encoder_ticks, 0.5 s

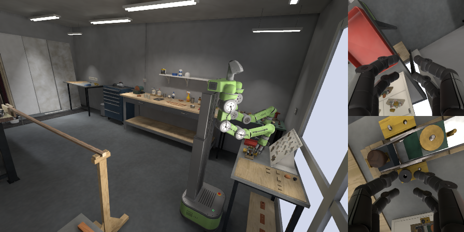R joints -40 -1 54 50 126 145 92, 396 88 48, -15 -5 -99, 30 95 -9, 27, tips 19 -21 147, 18 22 147, -18 21 147, -18 -21 146. L joints 38 0 61 55 111 158 -49, 441 475 135, 0 0 -100, 54 84 -1, 26, tips 18 21 146, 18 -21 147, -18 -21 147, -18 21 147. Torso joints 802. Base. Camera 278 -1432 766, -44 84 -32, 87 49 8
1593,2039,2663,2617,3483,3695,3090,27,19,-21,147,18,22,147,-18,21,147,-18,-21,146,2476,2047,2748,2672,3316,3844,1488,26,18,21,146,18,-21,147,-18,-21,147,-18,21,147,802,0,0,2048

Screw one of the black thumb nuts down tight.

1616,1996,2717,2596,3644,3592,2473,28,19,-22,147,18,22,147,-18,21,146,-18,-21,147,2476,2047,2747,2672,3316,3844,1488,26,18,21,146,18,-21,147,-18,-21,147,-18,21,147,802,0,0,2048
